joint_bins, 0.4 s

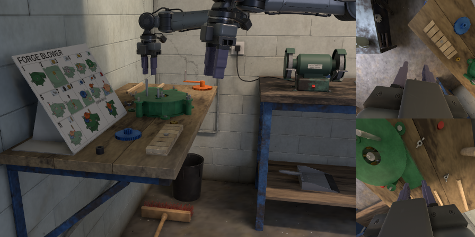R joints -16 -10 30 110 -11 -92 -62, 290 -377 983, 0 1 -100, 67 -75 0, 32. L joints -34 7 -7 134 11 -93 4, 260 243 1072, 12 1 -99, 9 -100 0, 39. Torso joints 702. Base. Camera 621 1071 1217, -29 -91 -29, -95 30 0

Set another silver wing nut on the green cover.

165 151 157 64 134 149 124 88 128 128 128 128 128 128 128 106 128 128 128 128
